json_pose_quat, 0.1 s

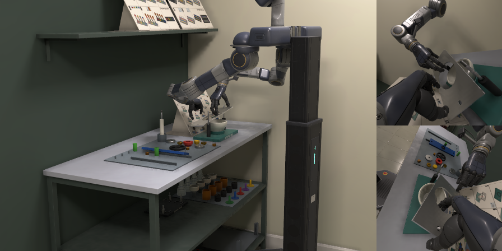R 513 -251 139, -13 -25 -96, 23 93 -27, 84, tips 15 -3 124, 24 96 126, 6 96 125, -10 40 66, -21 39 59. L 578 -90 128, 12 -38 -92, 22 91 -35, 32, tips 15 -15 124, 15 -79 125, 6 -44 74, -10 -40 66, -21 -39 60. Base. Camera -1113 2171 644, 60 -77 -20, -79 -61 -1
{"right": {"position": [0.513, -0.251, 0.139], "rotation": [0.048, -0.124, -0.982, 0.131], "gripper": 0.084, "thumb": [0.015, -0.003, 0.124], "index": [0.024, 0.096, 0.126], "middle": [0.006, 0.096, 0.125], "ring": [-0.010, 0.040, 0.066], "little": [-0.021, 0.039, 0.059]}, "left": {"position": [0.578, -0.090, 0.128], "rotation": [0.080, 0.099, 0.974, -0.189], "gripper": 0.032, "thumb": [0.015, -0.015, 0.124], "index": [0.015, -0.079, 0.125], "middle": [0.006, -0.044, 0.074], "ring": [-0.010, -0.040, 0.066], "little": [-0.021, -0.039, 0.060]}, "base": [0.000, 0.000, 0.000]}

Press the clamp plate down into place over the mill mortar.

{"right": {"position": [0.513, -0.251, 0.140], "rotation": [0.052, -0.124, -0.982, 0.134], "gripper": 0.083, "middle": [0.006, 0.097, 0.125]}, "left": {"position": [0.577, -0.090, 0.111], "rotation": [0.081, 0.098, 0.974, -0.188], "gripper": 0.055, "thumb": [0.015, 0.001, 0.125], "index": [0.015, -0.095, 0.126]}}
